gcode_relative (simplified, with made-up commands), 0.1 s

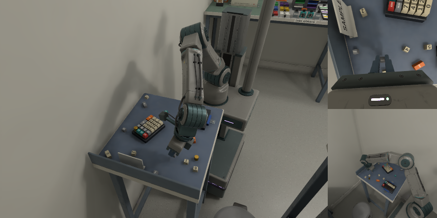R 617 28 895, 2 -32 -95, -100 -5 0, 14. Base. Camera 1063 278 1563, -63 -40 -66, -50 86 -4

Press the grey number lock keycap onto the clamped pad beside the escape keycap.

G91 G1 X-8.8 Y1.2 Z7.2 A0.1 B0.0 C4.7 S0.0
